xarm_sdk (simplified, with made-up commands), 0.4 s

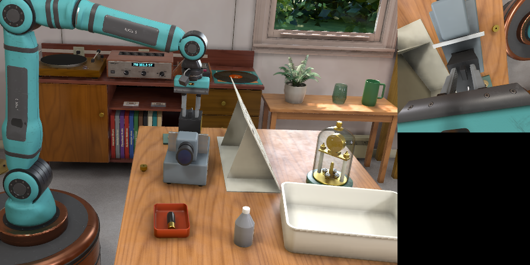R 624 137 193, 0 0 -100, -97 -26 0, 31. Camera 1094 -1246 725, -28 88 -38, 95 32 5
arm.set_servo_cartesian([623.6, 136.7, 193.4, 180.0, -0.1, -75.2])
arm.set_gripper_position(239)

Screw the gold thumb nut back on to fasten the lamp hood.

arm.set_servo_cartesian([610.4, 126.1, 228.8, 179.9, -0.1, -69.9])
arm.set_gripper_position(331)
